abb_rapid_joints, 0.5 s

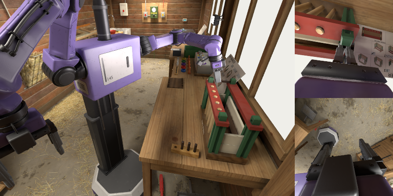R joints 158 -13 -48 115 48 -73 -38, 366 -459 328, 0 0 -100, 0 -100 0, 94. L joints 119 84 65 113 48 100 -153, 489 429 245, 27 15 -95, -48 88 0, 11. Torso joints 835. Base. Camera 710 -461 638, -55 64 -53, 76 65 -2
T_ROB_R: MoveAbsJ [158.4,-12.8,-48.5,115.3,48.2,-73.0,-38.5], vmax, fine, tool0;
T_ROB_R: g_MoveTo 94.0;
T_ROB_L: MoveAbsJ [118.8,84.2,65.2,113.3,48.3,99.7,-152.7], vmax, fine, tool0;
T_ROB_L: g_MoveTo 10.6;
Set_torso [835.1];
Set_base [0.0,0.0,0.0];

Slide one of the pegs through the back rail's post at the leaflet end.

T_ROB_L: MoveAbsJ [118.6,82.9,65.1,111.4,49.0,99.1,-152.7], vmax, fine, tool0;
T_ROB_L: g_MoveTo 0.0;
